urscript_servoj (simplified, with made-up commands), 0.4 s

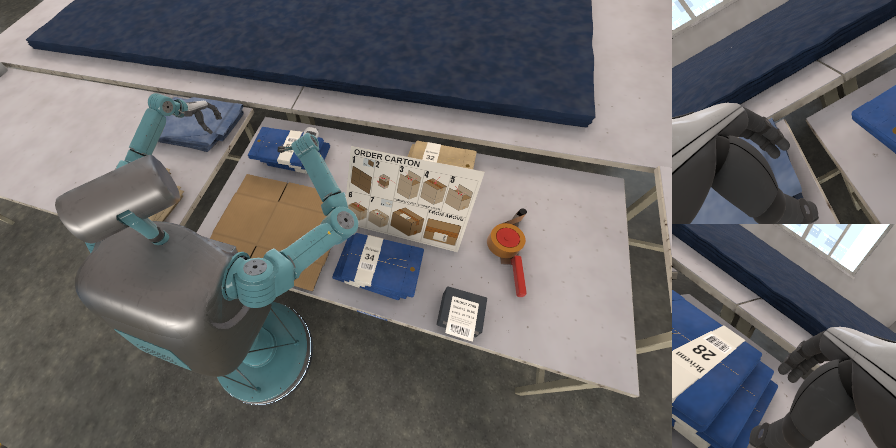R joints 75 26 -53 84 39 -65 45, 693 -112 905, 16 22 -96, 98 9 19, 64, tips 15 7 125, 21 86 126, 4 87 125. L joints 76 37 -35 67 57 -73 19, 706 316 928, 3 -27 -96, -100 -3 -2, 64, tips 15 -8 124, 21 -86 126, 4 -87 125. Torso joints 209. Base. Camera -71 -587 1850, 43 25 -87, 32 -94 -11
right: servoj([1.3152, 0.4552, -0.9335, 1.4713, 0.6826, -1.1392, 0.7789])
right: rq_move(85)
right: set_thumb([0.015, 0.007, 0.125])
right: set_index([0.021, 0.086, 0.126])
right: set_middle([0.004, 0.087, 0.125])
left: servoj([1.3277, 0.6432, -0.6033, 1.1644, 0.9880, -1.2663, 0.3242])
left: rq_move(86)
left: set_thumb([0.015, -0.008, 0.124])
left: set_index([0.021, -0.086, 0.126])
left: set_middle([0.004, -0.087, 0.125])
set_torso([0.209])
set_base([0.000, 0.000, 0.0000])

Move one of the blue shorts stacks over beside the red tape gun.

right: servoj([1.3839, 0.3264, -0.9288, 1.0376, 0.7567, -1.1137, 0.6770])
right: set_thumb([0.015, 0.007, 0.124])
left: servoj([1.3354, 0.4057, -0.7279, 1.0481, 0.7587, -1.1850, 0.5080])
left: rq_move(85)
left: set_thumb([0.016, -0.008, 0.124])
left: set_index([0.021, -0.087, 0.126])
left: set_middle([0.004, -0.086, 0.125])
